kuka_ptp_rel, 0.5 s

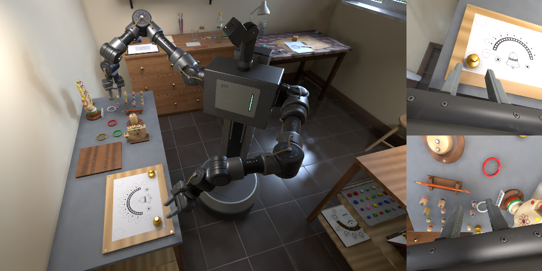R joints 19 126 -45 107 -60 16 32, 226 -716 176, -1 -18 -98, 88 -46 7, 42. L joints 88 7 -95 74 -41 -12 -77, 689 -79 101, 47 -53 -71, -75 -66 0, 42. Torso joints 656. Base. Camera 977 189 883, -66 -28 -70, -41 91 1

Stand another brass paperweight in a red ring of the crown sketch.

R: PTP_REL {A1 0.91, A2 -2.25, A3 -14.28, A4 -13.80, A5 6.56, A6 -4.24, A7 -17.89}
L: PTP_REL {A1 0.02, A2 0.00, A3 0.01, A4 0.05, A5 -0.02, A6 -0.04, A7 0.03}
